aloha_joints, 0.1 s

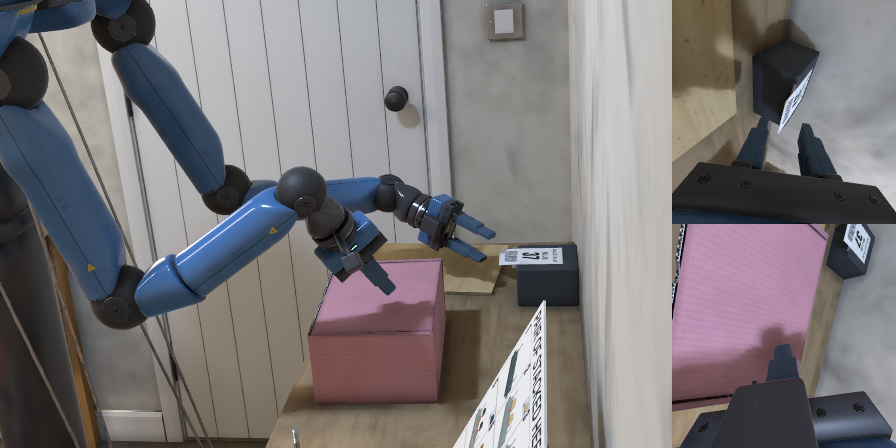R joints -9 11 112 18 -93 -106, 561 -66 169, 42 38 -82, 73 40 56, 0. L joints 21 17 70 66 -49 -157, 692 282 92, 84 -43 -34, 38 0 93, 39. Torso joints 697. Base. Camera 818 -1494 801, -21 92 -34, 98 19 -10
[0.362, 0.291, 1.222, 1.156, -0.861, -2.734, 0.41, -0.163, 0.193, 1.951, 0.315, -1.615, -1.851, 0.00, 0.697, 0.000, 0.000, 0.000]

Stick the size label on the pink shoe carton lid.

[0.336, 0.327, 1.158, 1.182, -0.824, -2.763, 0.41, -0.163, 0.192, 1.952, 0.315, -1.615, -1.851, 0.00, 0.697, 0.000, 0.000, 0.000]
